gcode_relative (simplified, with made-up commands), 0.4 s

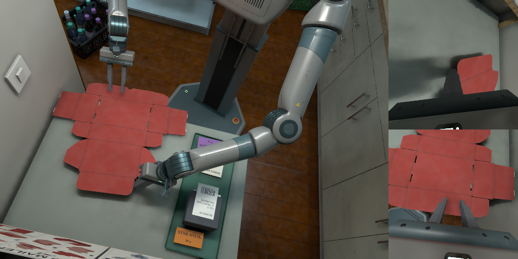R 468 -307 869, 45 22 -86, 44 -90 0, 40. L 771 4 870, 38 -46 -80, 35 -73 59, 0. Base. Camera 960 189 1909, -44 -10 -89, -51 85 15

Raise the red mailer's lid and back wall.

T1 G91 G1 X44.3 Y-3.5 Z15.9 A2.9 B-5.3 C-0.2 S54.2
